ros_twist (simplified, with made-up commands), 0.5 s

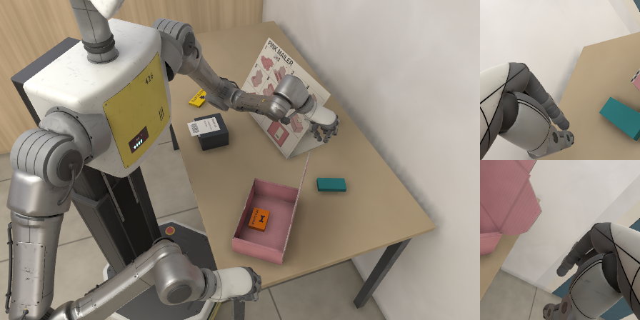R 489 -203 985, 17 12 -98, 79 57 21, 25, tips 14 22 134, 16 80 135, 6 46 80, -11 44 71. L 525 389 985, 11 20 -97, -99 -6 -12, 0, tips 16 -37 134, 18 -57 136, 7 -47 80, -11 -43 71. Base. Camera 622 -531 1884, -27 60 -75, 91 41 0

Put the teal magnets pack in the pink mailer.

right_twist: {linear: {x: -0.001, y: 0.000, z: 0.000}, angular: {x: 0.00, y: 0.00, z: 0.00}}
right_gripper: {position: 0.025}
right_thumb: {thumb_x: 0.000, thumb_y: 0.000, thumb_z: 0.000}
right_index: {index_x: 0.000, index_y: 0.000, index_z: 0.000}
right_middle: {middle_x: 0.000, middle_y: 0.000, middle_z: 0.000}
right_ring: {ring_x: 0.000, ring_y: 0.000, ring_z: 0.000}
left_twist: {linear: {x: 0.047, y: -0.031, z: -0.038}, angular: {x: -0.02, y: 0.14, z: -0.66}}
left_gripper: {position: 0.020}
left_thumb: {thumb_x: -0.006, thumb_y: 0.030, thumb_z: 0.000}
left_index: {index_x: -0.004, index_y: -0.043, index_z: 0.000}
left_middle: {middle_x: 0.000, middle_y: 0.000, middle_z: 0.000}
left_ring: {ring_x: 0.000, ring_y: 0.000, ring_z: 0.000}
cmd_vel: {linear: {x: 0.000, y: 0.000}, angular: {z: 0.000}}
